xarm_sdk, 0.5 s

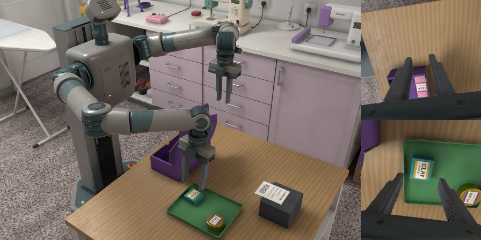R 736 -245 89, -2 -14 -99, 100 -6 -1, 68. L 629 132 228, -1 0 -100, 100 1 -1, 32. Base. Camera 1325 -1060 993, -52 67 -53, 80 60 -3
right.set_servo_cartesian([735.7, -244.6, 88.7, -179.6, 8.3, 86.6])
right.set_gripper_position(449)
left.set_servo_cartesian([628.8, 132.2, 227.9, -179.7, 0.0, 90.6])
left.set_gripper_position(215)
base.move(0.0, 0.0, 0.0)

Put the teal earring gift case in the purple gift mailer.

right.set_servo_cartesian([736.1, -244.2, 65.0, -179.8, 7.8, 86.6])
left.set_servo_cartesian([629.0, 132.1, 227.8, -179.7, 0.0, 90.7])
base.move(0.0, -0.1, 0.0)
